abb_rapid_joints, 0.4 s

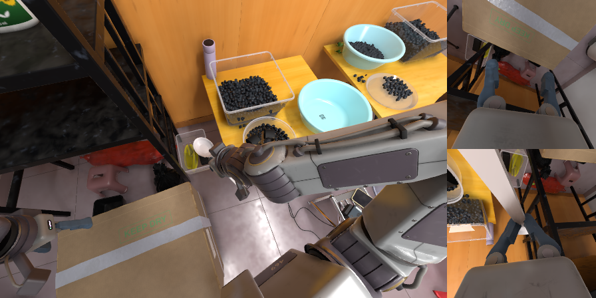R joints 160 16 44 133 36 -7 6, 363 -98 227, 51 11 -85, -21 98 0, 2. L joints 154 33 37 102 72 -47 -39, 370 272 265, 0 0 -100, 0 100 0, 72. Torso joints 145. Base. Head -32 66. Camera 211 -30 665, 35 -21 -91, -52 -85 0
T_ROB_R: MoveAbsJ [160.4,15.6,44.4,133.0,36.0,-7.1,6.2], vmax, fine, tool0;
T_ROB_R: g_MoveTo 2.2;
T_ROB_L: MoveAbsJ [154.2,32.9,36.8,101.9,72.0,-46.8,-38.6], vmax, fine, tool0;
T_ROB_L: g_MoveTo 72.0;
Set_torso [145.2];
Set_base [0.0,0.0,0.0];
Set_head [-31.5,65.8];

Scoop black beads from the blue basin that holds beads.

T_ROB_R: MoveAbsJ [160.3,15.6,44.4,132.8,35.9,-7.0,6.1], vmax, fine, tool0;
T_ROB_R: g_MoveTo 0.5;
T_ROB_L: MoveAbsJ [154.1,32.6,36.6,101.5,72.0,-46.9,-38.8], vmax, fine, tool0;
Set_base [-16.1,-122.5,8.3];
